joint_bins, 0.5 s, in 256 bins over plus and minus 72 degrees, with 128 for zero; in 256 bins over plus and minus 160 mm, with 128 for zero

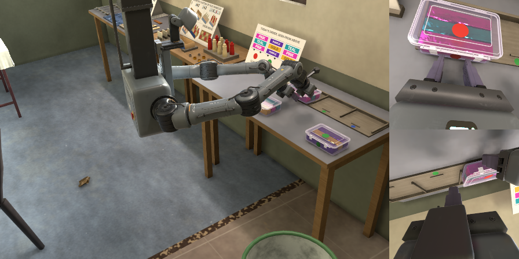R joints 102 28 -90 56 -57 4 -75, 782 -180 913, 60 32 -73, -34 93 13, 0. L joints 87 -16 -62 23 -53 -56 -69, 771 -38 833, 68 16 -72, 23 -97 0, 44. Torso joints 159. Base. Camera -266 -1666 1857, 23 81 -54, 95 -32 -6

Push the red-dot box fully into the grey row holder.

128 128 128 128 128 128 128 0 125 131 111 132 149 132 123 121 128 128 128 128
